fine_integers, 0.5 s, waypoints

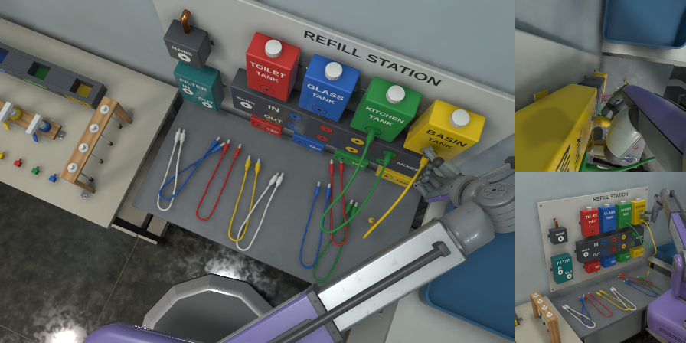R 643 -407 1137, 66 66 -35, -18 -31 -93, 8, tips 17 28 104, 18 68 105, 6 34 82, -8 30 72, -18 31 64. Base. Camera 308 -129 2017, 25 6 -97, 23 -97 -1
64349,-40703,113707,-18561,6653,-5884,773,1733,2806,10412,1750,6770,10517,642,3389,8192,-834,3008,7174,-1778,3055,6392,0,0,0

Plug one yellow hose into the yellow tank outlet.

62510,-40212,113779,-18715,4542,-5231,664,1713,2939,10374,1732,6722,10517,671,3522,8603,-921,3178,7684,-1795,3140,6965,10,-4,1
